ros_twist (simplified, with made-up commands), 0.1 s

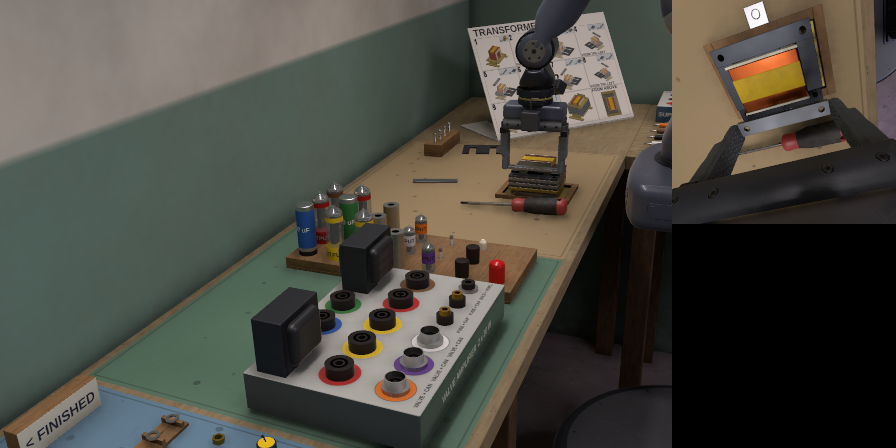R 357 26 874, 0 0 -100, -100 0 0, 95. Base. Camera 28 1426 1329, 45 -81 -37, -89 -46 -7

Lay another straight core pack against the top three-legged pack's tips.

twist: {linear: {x: -0.001, y: 0.000, z: -0.006}, angular: {x: 0.00, y: 0.00, z: 0.00}}
gripper: {position: 0.086}
cmd_vel: {linear: {x: 0.000, y: 0.000}, angular: {z: 0.00}}
